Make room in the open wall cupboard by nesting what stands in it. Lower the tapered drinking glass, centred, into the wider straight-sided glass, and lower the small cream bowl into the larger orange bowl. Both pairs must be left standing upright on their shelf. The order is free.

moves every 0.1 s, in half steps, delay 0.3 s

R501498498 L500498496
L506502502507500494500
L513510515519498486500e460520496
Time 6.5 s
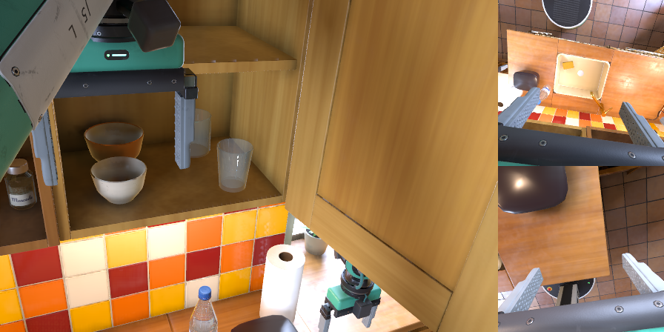C527 R569694430500600500592500540110e655653399 L472551344501600500408500460110e464538260

L521518527532494472500e424542493
L527522538542492459500e398564493
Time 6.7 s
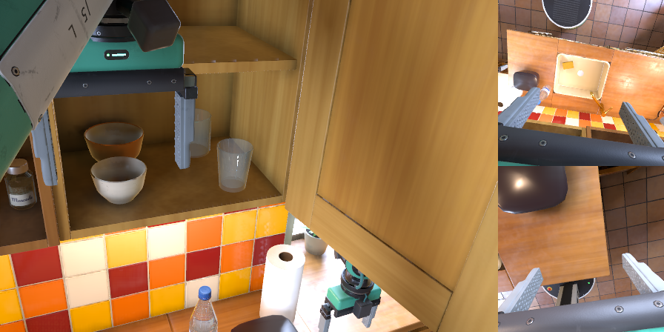C527 R569694430500600500592500540110e655653399 L472551344501600500408501460110e464538260

L529522543544488449500e389580495
R497498497 L531520544540484443500e391590500
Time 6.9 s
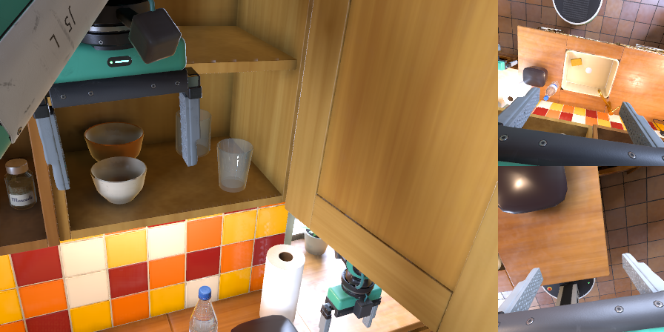C527 R569694430500600500592500540110e655653399 L474552347507599509409510459110e461540259

L533518545534480441500e399596506
L534516543529476438500e409598508
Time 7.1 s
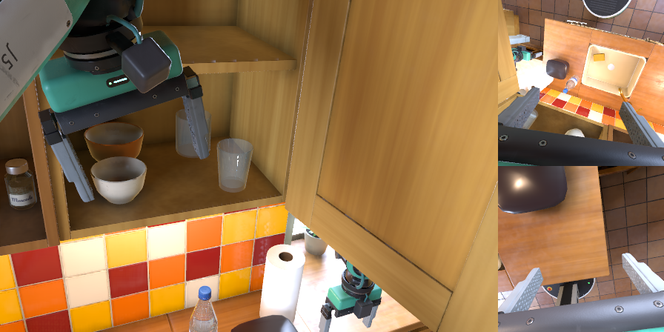C527 R569694430500600500592500540110e655653399 L478555351522594525414531459110e450546258

L532512542525474439500e427590503
L530512541521474437500e449574493
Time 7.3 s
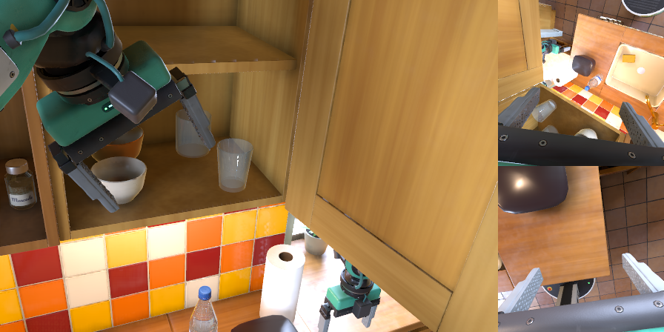C527 R568694430500600500592500540110e655653399 L480557357539583539426554460110e439556257

L526512542516474437500e463558486
L523510543513472436500e472546488
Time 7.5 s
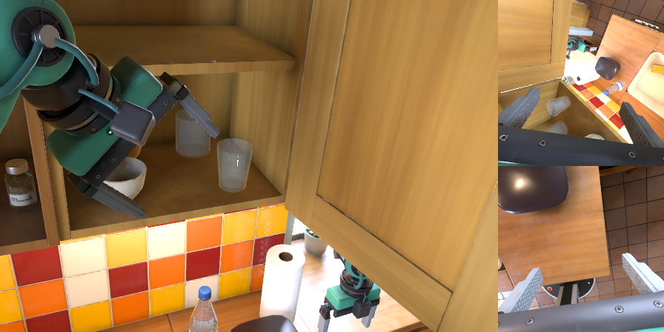C527 R568694430500600500592500540110e655653399 L484559362552569551444572460110e429566258

L519510546508470436500e481534489
L514514548506468437500e488522493
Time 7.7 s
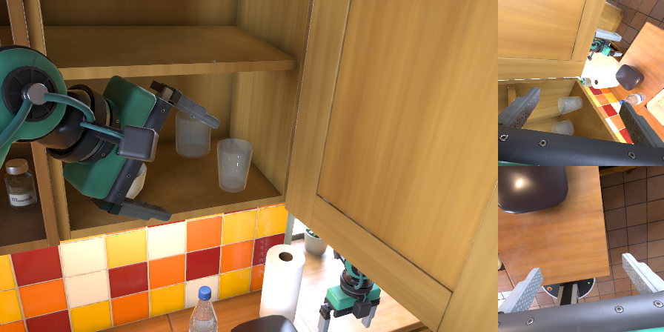C527 R568694430500600500592500540110e655653399 L486561366560552560466585461110e423574257

L512512547504468441500e498504495
L512512542502470444500e512480497
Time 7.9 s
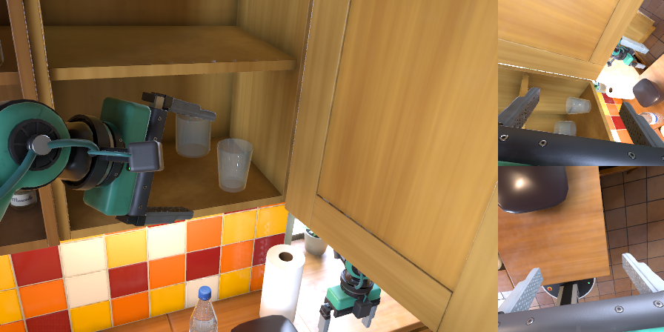C527 R568694430500600500592500540110e655653399 L488562371564535569491592462110e420579255

L511510535502474455500e523462497
L507506525502480466500e527454499
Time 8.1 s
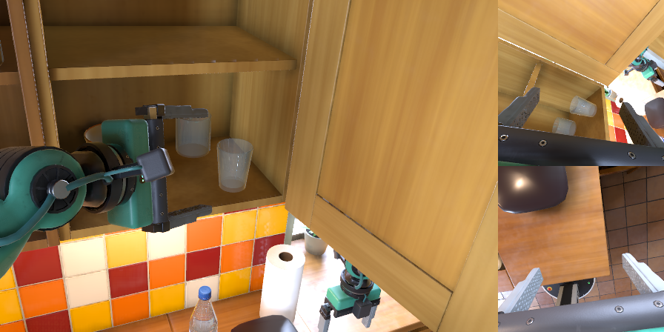C527 R568694430500600500592500540110e655653399 L489564377561519577517592464110e419581254

L505504519499484473500
L503504519500484476500
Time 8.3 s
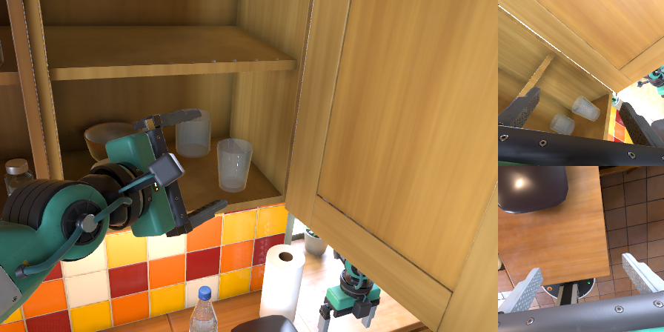C527 R568694430500600500592500540110e655653399 L490565381555507583539586467110e420580253

L503506523499484473500
L503508528498480469500e541450520
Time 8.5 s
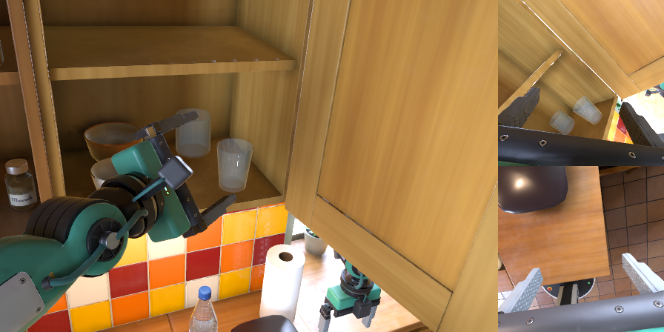C527 R568694430500600500592500540110e655653399 L491566384549501587551581470110e423575252

L502512536497472462500e548446534
L502516546495464452500e548448556
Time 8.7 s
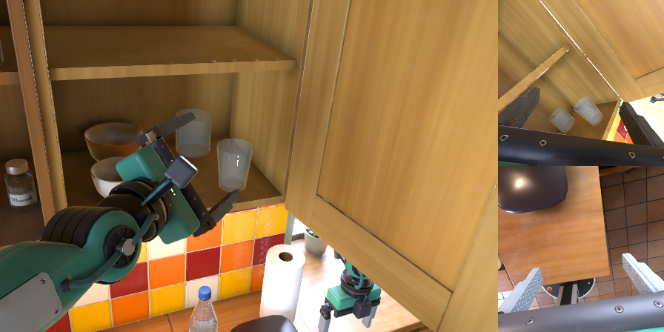C527 R568694430500600500592500540110e655653399 L491566386544497590560576473110e427569252

L499518552495460447500e543458577
L498522556493456447500e534474591
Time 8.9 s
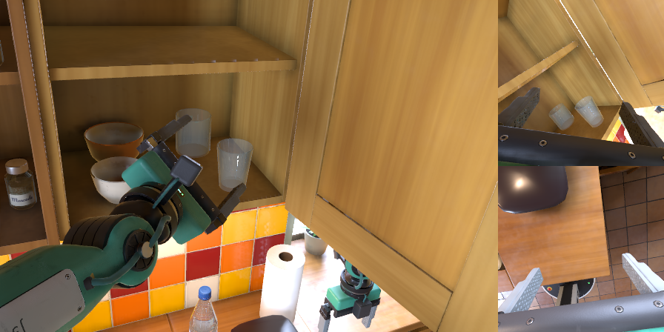C527 R568694430500600500592500540110e655653399 L491568390536493593571567478110e431564253

L495524557494452449500e529490604
L493526556493450451500e526504616
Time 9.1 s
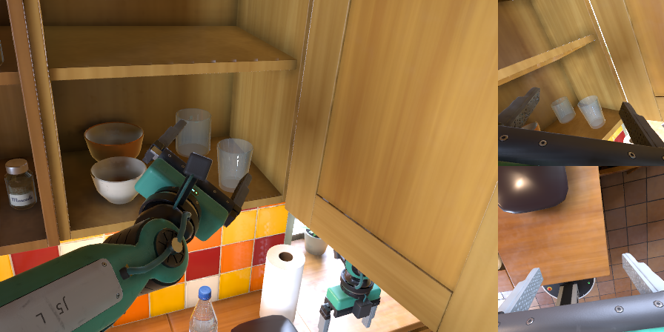C527 R568694430500600500592500540110e655653399 L491570396521489597585552488110e436558258

L492528553491450455500e529512619
L494528550492450459500e550502611
